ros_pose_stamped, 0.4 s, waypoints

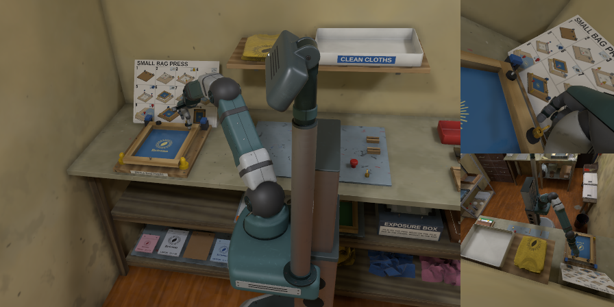R 493 -556 94, 4 -6 -100, 60 -79 7, 47, tips 16 4 123, 15 89 124, 6 44 74. Base. Camera -104 922 1004, 22 -79 -57, -97 -22 -7
pose: {position: {x: 0.4929, y: -0.5557, z: 0.0942}, orientation: {x: 0.947, y: 0.319, z: 0.008, w: 0.035}}
gripper: {position: 0.0473}
thumb: {thumb_x: 0.0156, thumb_y: 0.0041, thumb_z: 0.1230}
index: {index_x: 0.0149, index_y: 0.0891, index_z: 0.1241}
middle: {middle_x: 0.0059, middle_y: 0.0437, middle_z: 0.0741}
base: {forward: 0.0000, left: 0.0000, turn_left: 0.000}

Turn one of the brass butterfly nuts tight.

pose: {position: {x: 0.4930, y: -0.5576, z: 0.0888}, orientation: {x: 0.949, y: 0.314, z: 0.010, w: 0.034}}
gripper: {position: 0.0478}
thumb: {thumb_x: 0.0155, thumb_y: 0.0032, thumb_z: 0.1230}
index: {index_x: 0.0149, index_y: 0.0894, index_z: 0.1237}
middle: {middle_x: 0.0057, middle_y: 0.0432, middle_z: 0.0745}
